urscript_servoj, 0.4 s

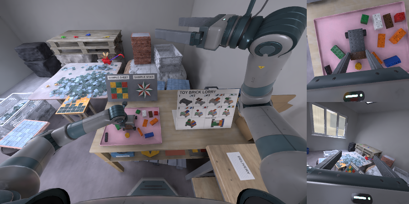R joints 65 30 -19 138 -120 77 28, 552 -61 630, 64 76 -7, 77 -64 9, 128. L joints 40 39 -62 126 -142 99 70, 511 180 57, 29 1 -96, 2 -100 0, 63. Torso joints 807. Head 0 47. Camera 135 0 711, 68 0 -73, 0 -100 0
servoj([1.1331, 0.5163, -0.3335, 2.4091, -2.0914, 1.3396, 0.4834]) # right
rq_move(0) # right
servoj([0.6973, 0.6805, -1.0892, 2.1933, -2.4793, 1.7210, 1.2279]) # left
rq_move(130) # left
set_torso([0.807])
set_head([0.0013, 0.8218])

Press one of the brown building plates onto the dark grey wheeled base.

servoj([1.1324, 0.5165, -0.3335, 2.4076, -2.0912, 1.3386, 0.4820]) # right
servoj([0.6946, 0.6735, -1.0934, 2.1856, -2.4847, 1.7176, 1.2282]) # left
rq_move(150) # left
